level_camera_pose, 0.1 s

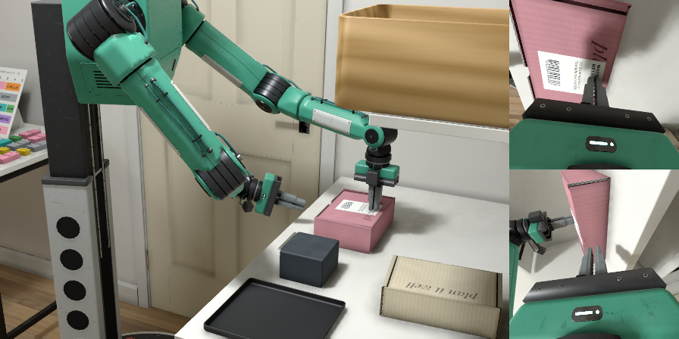R 135 687 1607, 96 28 -10, -28 96 3, 5. L 331 664 1544, 0 100 0, 88 0 -47, 3. Base. Camera 749, 0 34 94, 100 -1 0
R534672652596528490472596503005 L583666636500600500588500453003 B500500500

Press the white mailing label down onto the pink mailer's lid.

R534672652596528490472596503008 L583666636500600500589500454007
